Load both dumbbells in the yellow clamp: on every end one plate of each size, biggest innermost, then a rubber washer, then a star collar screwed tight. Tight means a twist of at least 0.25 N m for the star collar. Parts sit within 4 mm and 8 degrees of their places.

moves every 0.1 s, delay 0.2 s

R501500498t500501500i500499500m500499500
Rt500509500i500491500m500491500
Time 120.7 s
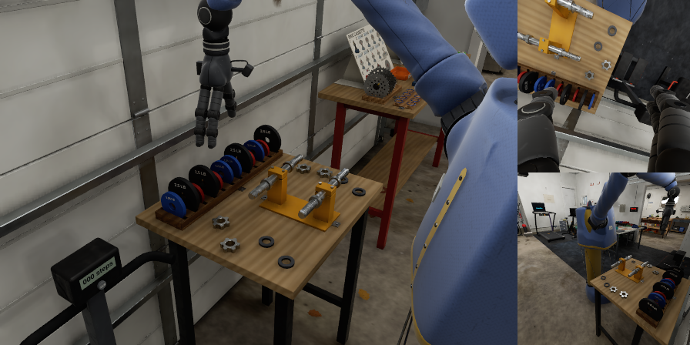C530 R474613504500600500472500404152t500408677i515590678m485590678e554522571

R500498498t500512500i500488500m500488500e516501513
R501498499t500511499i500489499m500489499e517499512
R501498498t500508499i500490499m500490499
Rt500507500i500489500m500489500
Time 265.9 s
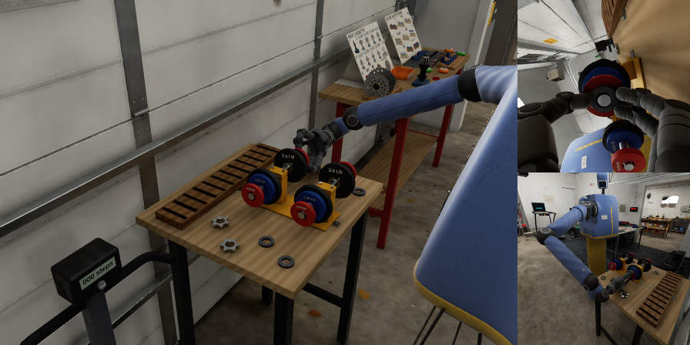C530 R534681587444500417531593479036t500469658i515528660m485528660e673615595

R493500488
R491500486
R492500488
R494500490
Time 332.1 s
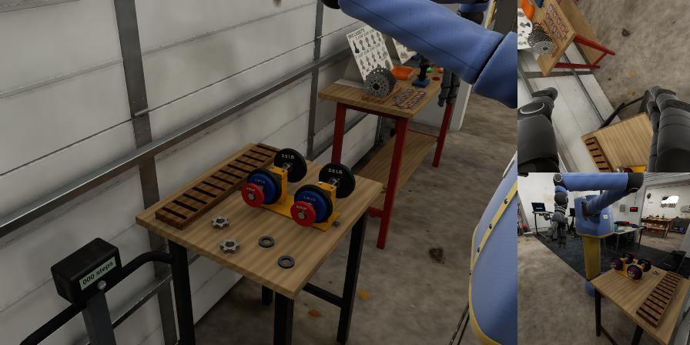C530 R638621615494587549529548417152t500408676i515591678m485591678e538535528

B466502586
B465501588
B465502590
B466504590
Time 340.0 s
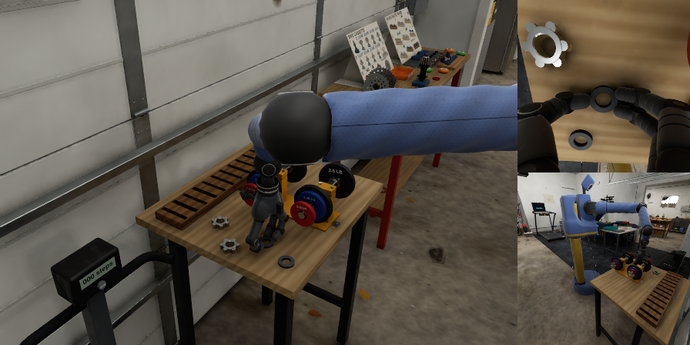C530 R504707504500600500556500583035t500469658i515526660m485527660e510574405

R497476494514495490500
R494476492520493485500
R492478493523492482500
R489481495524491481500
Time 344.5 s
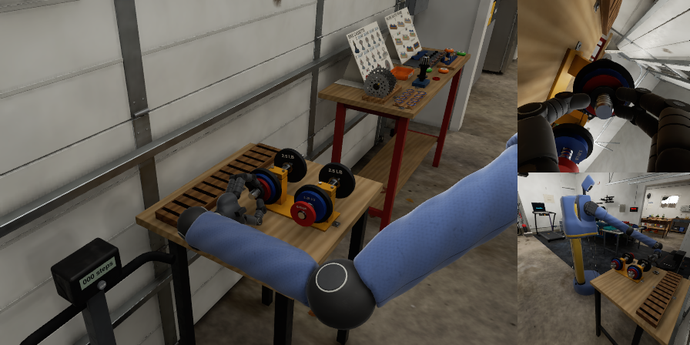C530 R498682534556500583463411526038t500467659i515528660m485528660e532644389

Ri500508500m500508500
Rt500497502i500506500m500507500
R499501498i500504500
R494501491
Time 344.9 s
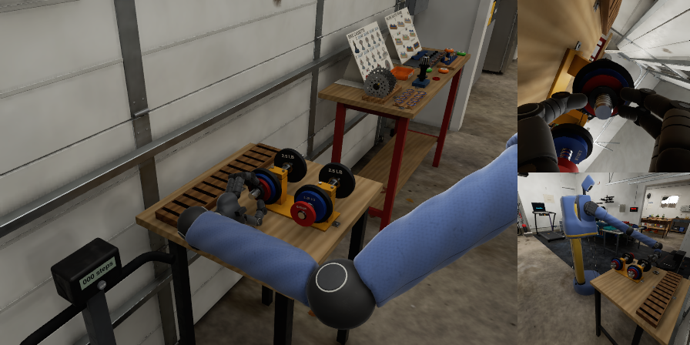C530 R498682534556500583462411526050t500463659i515536660m485536660e532644389

R489501481500500502500t500497504i500501503m500500503
R485499471497500510500t500499501i500500503
R485498465494501519500t500501500
R491498463491503528500i500499501m500499501
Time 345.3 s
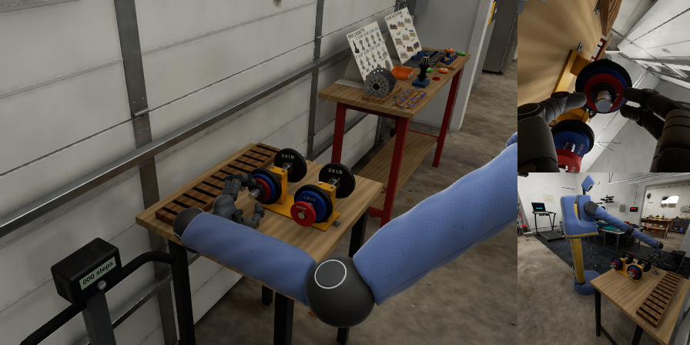C530 R494682528556504583467409527055t500460663i515538662m485538662e531639385

R499500464489505532500
R506502467488508534500
R510503470487510533500
R513505472486512532500e494435481
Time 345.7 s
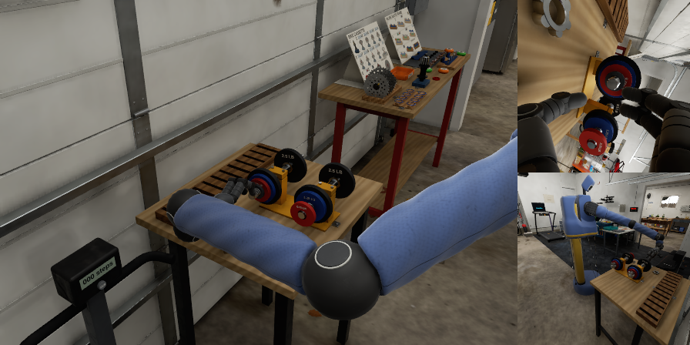C530 R493682513552539576510409540052t500462662i515537663m485537663e527616371

R515507473486513531500e492434488
R517508474485515530500e492437496
R519509475484517528500e491439506
R521510477483519527500
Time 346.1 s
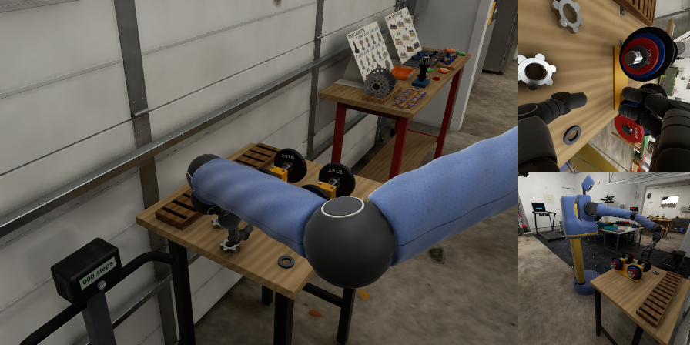C530 R498685503541569560550428548052t500462662i515537663m485537663e526597364

R522512478482520525500
R525514478481521523500
R527515478480521521500
R528518479480520518500
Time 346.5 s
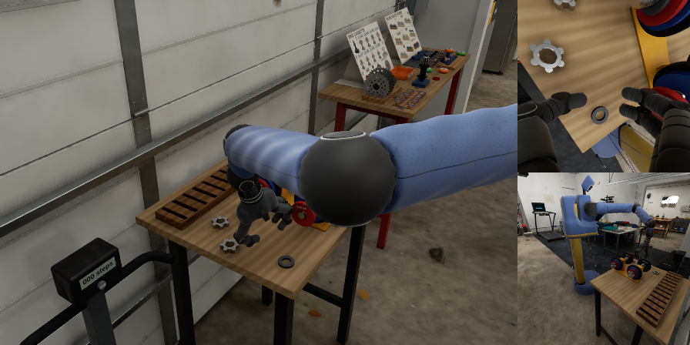C530 R507691492519594528587471540052t500462662i515537663m485537663e522569370

R526519481482518514500
R517517487487512509500
R508514493493506504500
R502509497e493497524
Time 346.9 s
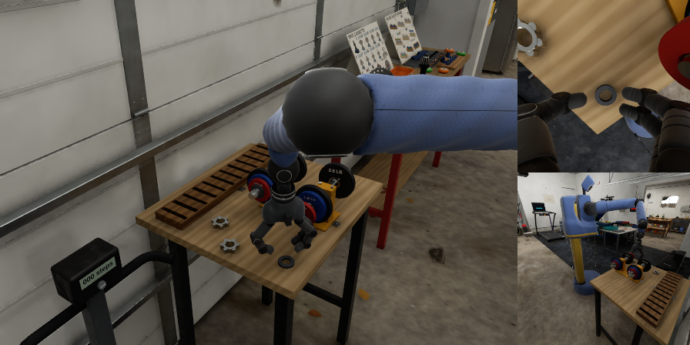C530 R517698484501600503598498520052t500462662i515537663m485537663e517558386

R501505498499500500500e495497517
R500502499
hold
hold
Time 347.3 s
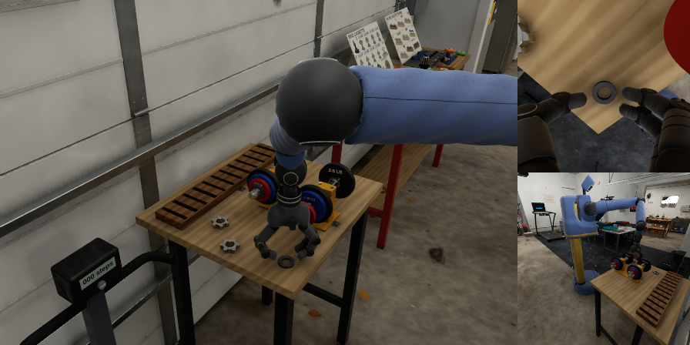C530 R518701483500600500598500519052t500462662i515537663m485537663e516557389

hold
R499509499
R498515499
R499516499
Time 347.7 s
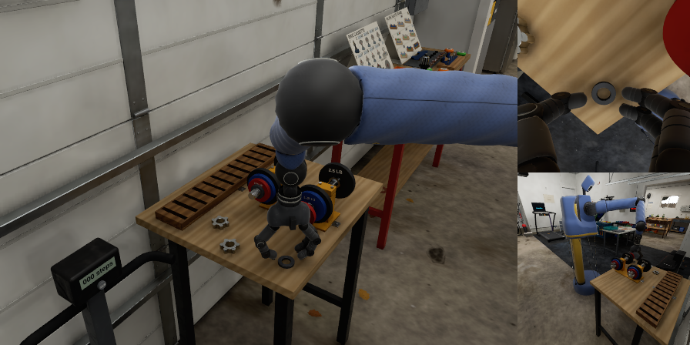C530 R518702484500600500598500519052t500462662i515537663m485537663e515558390

R500512499t500504497i500495497m500496497
R500507499t500505497m500495497
R499504499i500495498
Ri500497499m500496499
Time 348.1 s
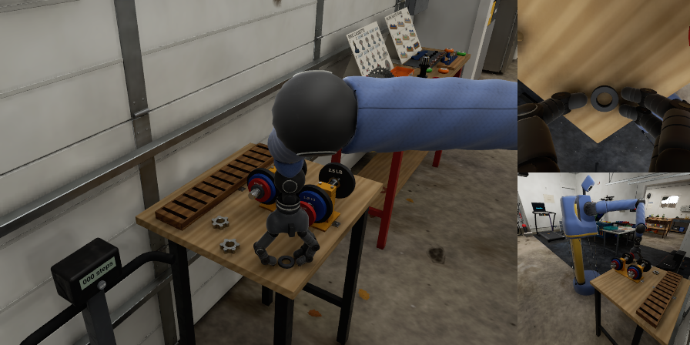C530 R517707484500600500598500519046t500465659i515533661m485534661e515562390

Ri500495500m500495500
Rt500501500i500495500m500495500
Rt500506500i500495500m500495500
Ri500495500m500495500
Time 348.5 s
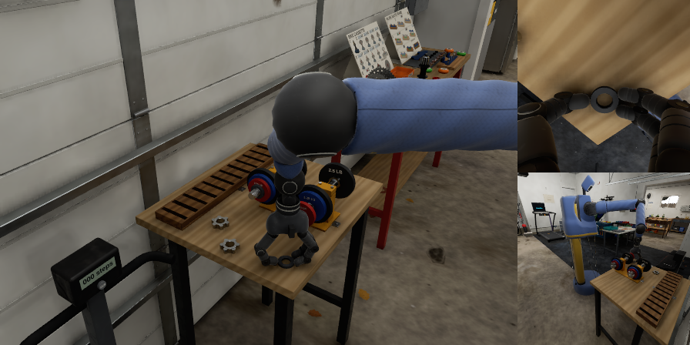C530 R517707484500600500598500519039t500467659i515529660m485529660e515562390

Rt500500499i500498500m500500499
Rt500501499i500498499m500498499
Rt500504498i500497498m500496498
Rt500506498i500496498m500495498
hold
R500500499t500506498i500495498m500494498
R500495499
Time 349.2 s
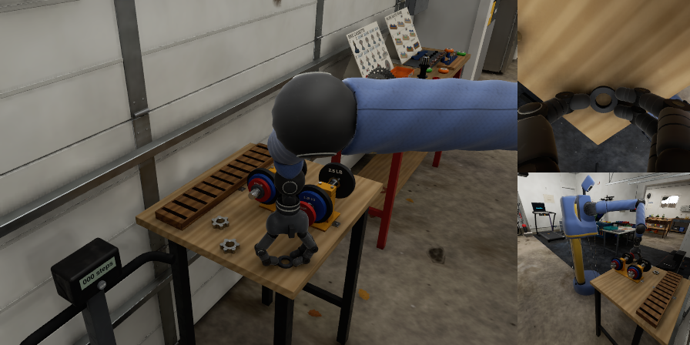C530 R517707484500600500598500519035t500469658i515526660m485527660e515562390

R500489499501500499500
R500483500507498495500
R501481501514496490500
R500482500520495486500
